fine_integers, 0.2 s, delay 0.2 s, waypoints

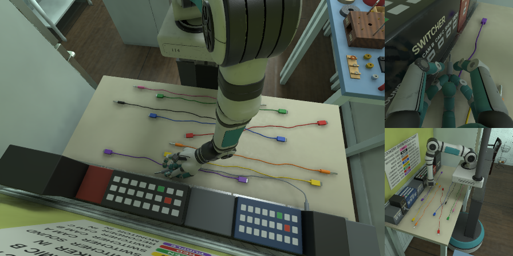R 495 -33 37, 36 -74 -58, -73 17 -66, 23, tips 0 -28 146, 27 -9 147, 5 9 145, 12 -17 93, -9 -1 145. Base. Camera 598 126 735, -39 -15 -91, -21 97 -7
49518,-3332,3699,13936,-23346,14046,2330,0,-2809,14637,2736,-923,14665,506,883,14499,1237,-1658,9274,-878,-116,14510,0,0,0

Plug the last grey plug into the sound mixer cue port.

46377,4245,7069,17503,-22087,14624,816,0,-2800,14675,2738,-908,14587,-359,175,13848,1229,-1646,9281,-39,473,13927,-44,-27,2
